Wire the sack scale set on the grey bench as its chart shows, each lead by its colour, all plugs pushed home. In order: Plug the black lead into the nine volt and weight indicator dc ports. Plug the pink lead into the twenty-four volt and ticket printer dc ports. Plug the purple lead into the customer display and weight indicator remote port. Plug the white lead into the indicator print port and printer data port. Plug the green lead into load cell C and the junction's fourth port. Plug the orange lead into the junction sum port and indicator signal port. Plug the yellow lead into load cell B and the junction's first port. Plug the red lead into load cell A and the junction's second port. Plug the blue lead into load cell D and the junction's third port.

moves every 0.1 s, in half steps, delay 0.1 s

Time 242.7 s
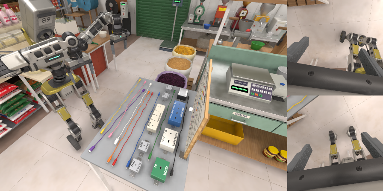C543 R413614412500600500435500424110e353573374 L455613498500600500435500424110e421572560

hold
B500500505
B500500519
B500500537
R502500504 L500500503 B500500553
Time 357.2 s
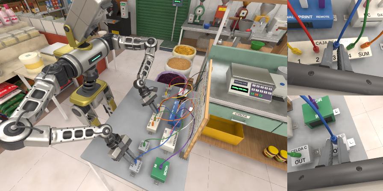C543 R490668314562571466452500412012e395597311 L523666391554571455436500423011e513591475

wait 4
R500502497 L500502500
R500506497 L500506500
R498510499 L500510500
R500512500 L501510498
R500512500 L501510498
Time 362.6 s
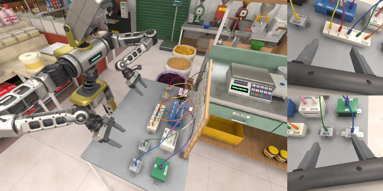C543 R476643331569572492488500401070e369592315 L503642415566572478468500405070e513579477

hold
hold
hold
hold
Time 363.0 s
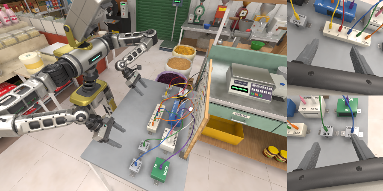C543 R476643331569572492488500401070e369592315 L503642415566572478468500405070e513579477

hold
hold
hold
hold
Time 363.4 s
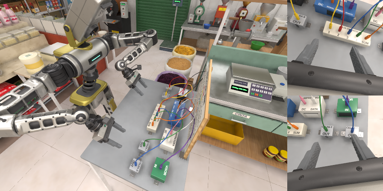C543 R476643331569572492488500401070e369592315 L503642415566572478468500405070e513579477

done
